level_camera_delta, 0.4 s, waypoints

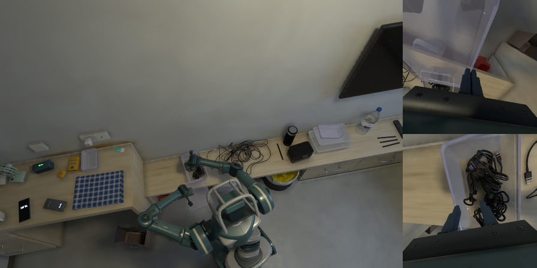R -211 1899 804, -18 98 12, 93 13 35, 44. L -231 1806 559, -4 99 14, -96 0 -29, 1. Base. Camera 1998, -6 86 50, 100 7 0

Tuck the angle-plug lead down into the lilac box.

R496519500500500500500 L500500500500500500499 B500500500
